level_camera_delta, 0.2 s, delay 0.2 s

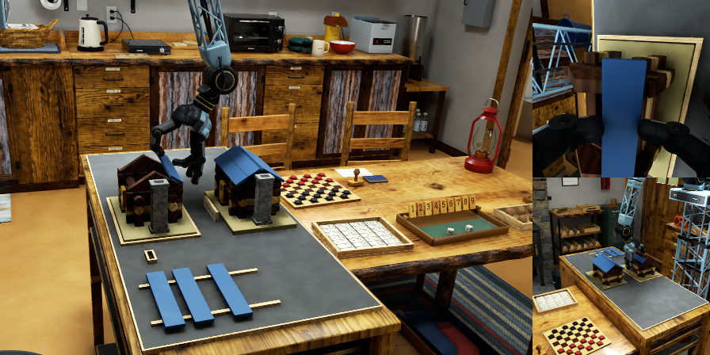R -248 544 1514, -50 84 -22, 78 55 31, 32, tips 0 -29 158, 30 94 176, 0 26 161, -30 95 176. Camera 1564, 2 36 93, 100 -7 0

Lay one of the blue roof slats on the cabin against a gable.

R500501499500500499485t500514492i500501500m500479489r500500500
